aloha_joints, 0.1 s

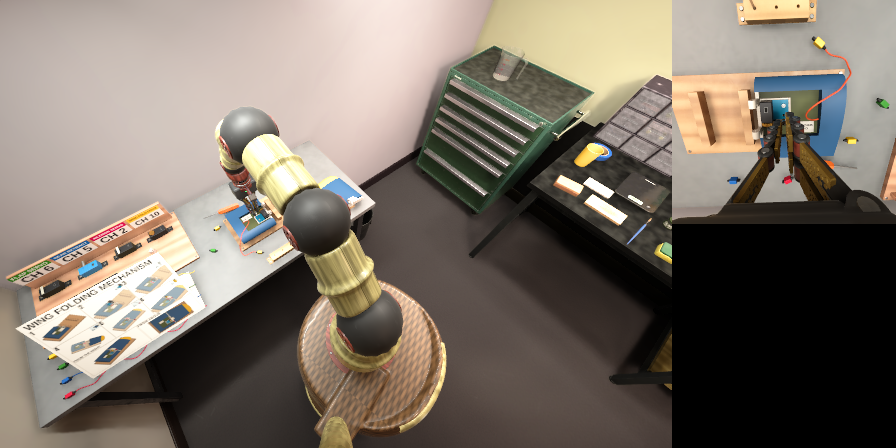R joints 16 46 27 69 1 38 -1, 685 -188 104, 0 0 -100, 26 96 1, 5. Torso joints 419. Base. Camera 22 133 1046, 31 -42 -85, -80 -59 0
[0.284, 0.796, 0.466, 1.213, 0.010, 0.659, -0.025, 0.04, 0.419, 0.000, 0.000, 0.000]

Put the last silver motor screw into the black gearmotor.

[0.284, 0.804, 0.467, 1.208, 0.010, 0.656, -0.026, 0.00, 0.419, 0.000, 0.000, 0.000]
